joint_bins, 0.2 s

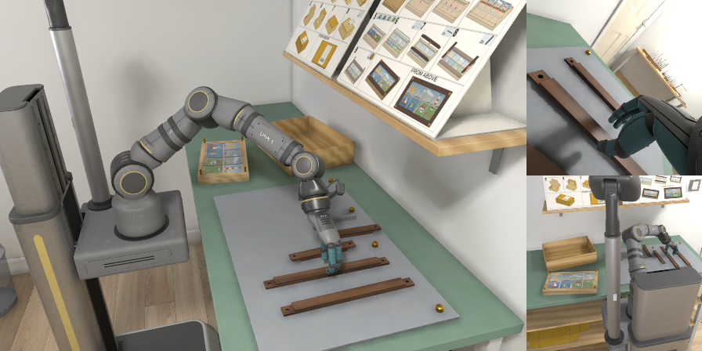R joints -7 49 -55 84 10 42 53, 477 -338 43, 0 0 -100, 1 -100 0, 32, tips 12 17 105, 17 62 106, 4 61 106. Torso joints 438. Base. Camera 184 -1011 631, 19 87 -45, 97 -23 -3

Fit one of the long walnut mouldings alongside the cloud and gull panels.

128 128 128 128 128 128 128 101 128 128 128 128 128 128 128 128 128 128 128 128 128
